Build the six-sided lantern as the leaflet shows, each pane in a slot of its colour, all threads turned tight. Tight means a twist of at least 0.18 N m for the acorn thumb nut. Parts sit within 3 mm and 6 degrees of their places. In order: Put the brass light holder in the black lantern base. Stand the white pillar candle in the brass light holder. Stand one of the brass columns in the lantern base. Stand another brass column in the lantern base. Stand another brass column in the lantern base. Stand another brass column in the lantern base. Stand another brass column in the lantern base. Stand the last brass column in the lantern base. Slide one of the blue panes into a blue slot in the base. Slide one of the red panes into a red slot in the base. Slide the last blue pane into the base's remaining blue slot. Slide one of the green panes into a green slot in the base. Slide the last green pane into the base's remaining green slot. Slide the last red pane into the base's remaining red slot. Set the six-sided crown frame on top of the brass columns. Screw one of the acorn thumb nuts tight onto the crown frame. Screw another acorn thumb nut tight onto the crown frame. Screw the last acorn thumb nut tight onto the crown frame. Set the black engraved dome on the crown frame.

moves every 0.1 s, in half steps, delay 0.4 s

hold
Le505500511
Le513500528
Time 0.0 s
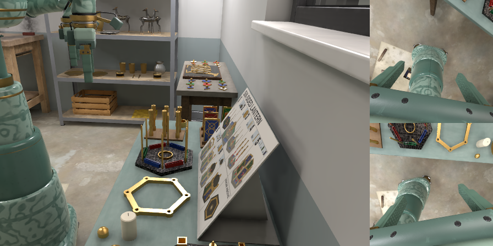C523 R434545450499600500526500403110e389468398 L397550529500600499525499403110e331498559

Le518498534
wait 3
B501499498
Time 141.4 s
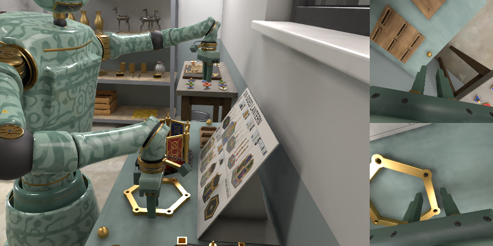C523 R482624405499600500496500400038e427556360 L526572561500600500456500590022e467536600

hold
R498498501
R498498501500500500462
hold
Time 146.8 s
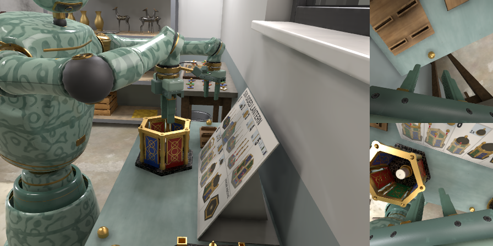C523 R488575448499600501546501411032e454529384 L531595562500600500425500567047e469545598

R465508419497500500500
R475532439
R485544466
R492532486
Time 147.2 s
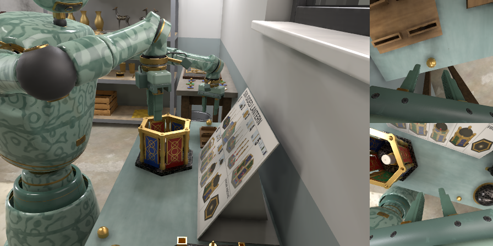C523 R481566430499600501547501412032e441524369 L531612562500600500414500552047e468551597

hold
hold
hold
L499526498
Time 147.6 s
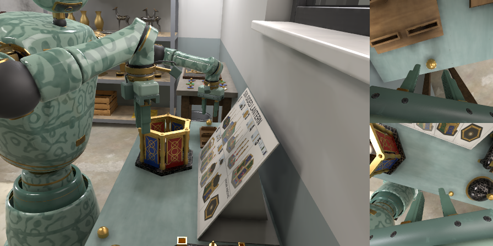C523 R475572417500600501547501412032e432530360 L531613562500600500414500551047e468551597

L499550498
L499550498
L498540501
L498522501
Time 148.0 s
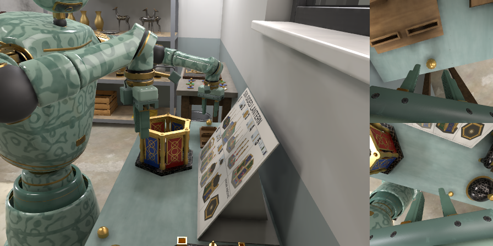C523 R475573416500600500547500412032e431530360 L531613562500600500414500551047e468551597

L499506498500500500500
hold
hold
L498498501500500500475
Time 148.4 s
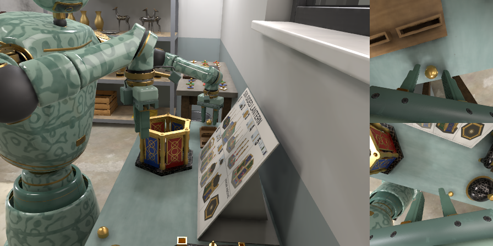C523 R475573416500600500547500412032e431530360 L531624562500600500414500551047e468556596

hold
hold
L500498500500500500494
L500494500500498500500
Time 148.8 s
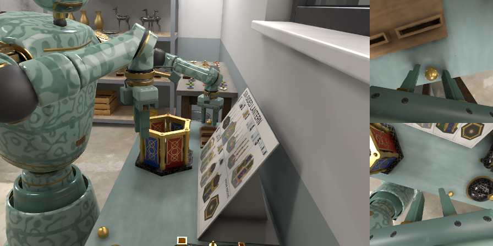C523 R475573416500600500547500412032e431530360 L531624561500600500414500551044e468556595

L499470498500492500500
L495444494500484500500
L485428479500468500500
L474424464500452500500
L469426454500444500500
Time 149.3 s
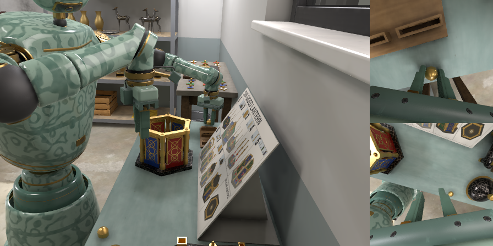C523 R475573416500600500547500412032e431530360 L531624561500600500414500551025e468556595

L466430450501442502500
L463436446500442503500
L459444441498442501500
L454452434500440500500e513466491
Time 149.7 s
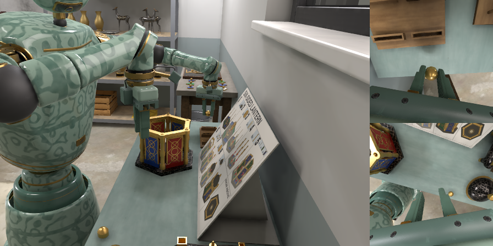C523 R475573416500600500547500412032e431530360 L528610557500600500404500529025e468550598

L452460431500442500500e517466485
L452464431498442501500
L451464429498442501500
L451462429500444503500
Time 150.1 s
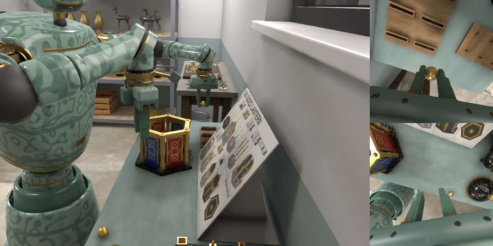C523 R475573416499600500547500412032e431530360 L520596546500600500401500486025e469543598

L451462429500442503500
L451462429498442501500
L451462429500442500500
L451464429500442500500
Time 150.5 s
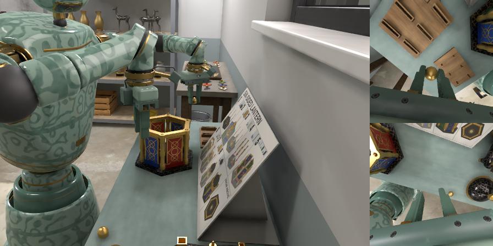C523 R475573416500600500547500412032e431530360 L510588531501600500416501446025e473537594

L452468431498442501500
L452488431498442501500
L454512434498444501500
R500500500 L467536455498460501500
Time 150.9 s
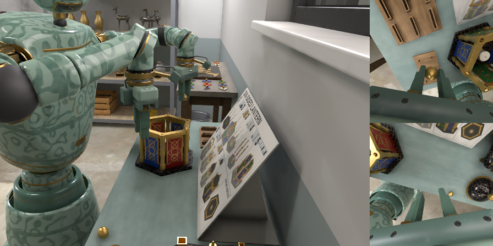C523 R475573416500600500547500412032e431530360 L500580516500600500447500415025e478527585

L481548477499476498500
L491534491499488498500
hold
hold
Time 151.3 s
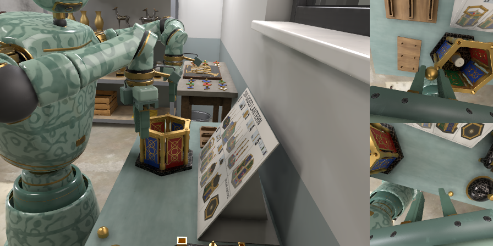C523 R475573416500600500547500412032e431530360 L489578501499600500487500401025e483519573

hold
L498506501
L498512501502500499500
L498514501
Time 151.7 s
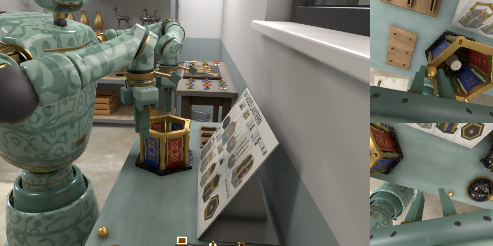C523 R475573416500600500547500412032e431530360 L487585498500600500499500400025e485521570

L498512501
L498512501
L498510501
hold
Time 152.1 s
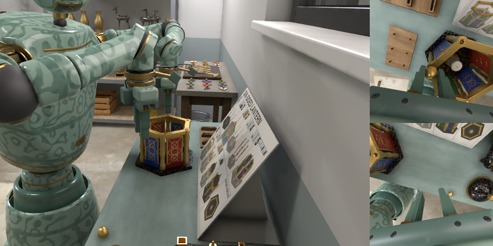C523 R475573416500600500547500412032e431530360 L487586498500600500499500400025e485522570

L500502500
hold
hold
L500502500500550500500
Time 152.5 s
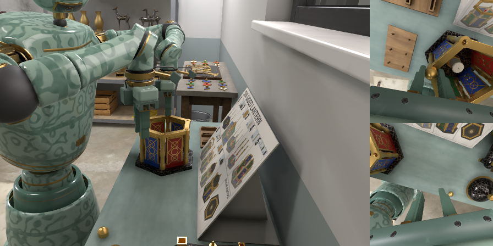C523 R475573416500600500547500412032e431530360 L487589498500600500499500400025e485524570

L500502500500598500500
L498502501500616500500
L498502501500616500500
L498502501500616500500e502544503
L498502501500618500500
L498502501500618500500
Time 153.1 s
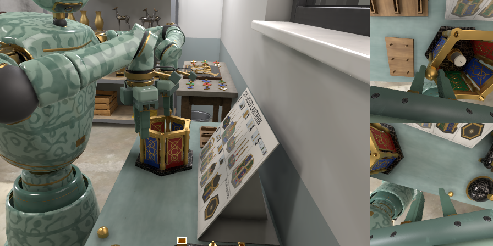C523 R475573416500600500547500412032e431530360 L487589498500600500464500407025e486526571

L498502501500618500500
L498502501500618500500
L498502501500616500500e499542496
L498502501500618500500
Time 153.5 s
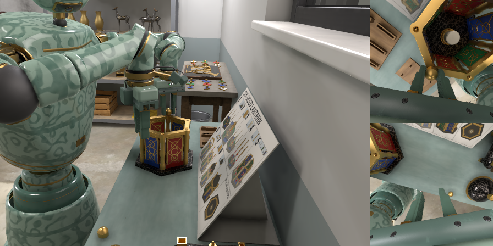C523 R475573416500600500547500412032e431530360 L487589498501600500405500468025e486535571

L498502501500618500500
L498502501500616500500e497542492
L498502501500616500500
L498502501500618500500
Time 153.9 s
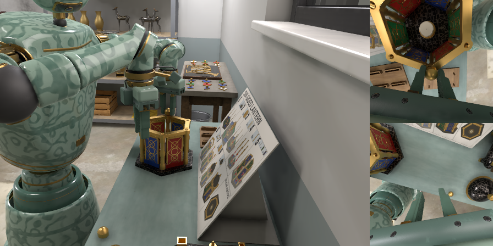C523 R475573416500600500547500412032e431530360 L486589498500600499415501553025e486542571

L498502501500620500500e495542489
L498502501501618502500e496532491
L498502501501616502500e499512498
L498502501500618500500e500500500
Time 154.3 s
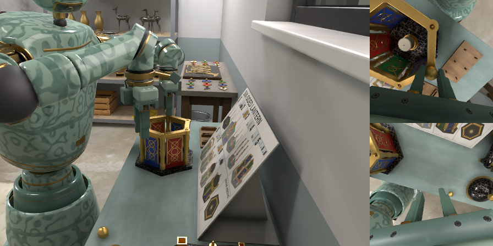C523 R475573416500600500547500412032e431530360 L486589498500600499485501599025e486550569

L498502501498616501500e500498503
L498502501500618503500e500502500
L498502501501618502500e499504498
L498502501500616500500
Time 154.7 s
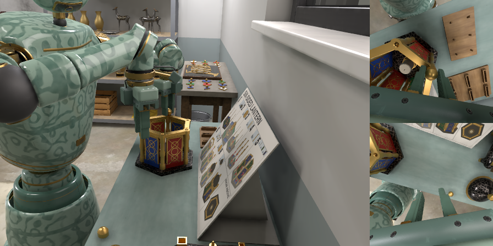C523 R475573416500600500547500412032e431530360 L486589498500600500568500574025e485556568

L498502501500610500500
L498502501501570502500
hold
L497502500
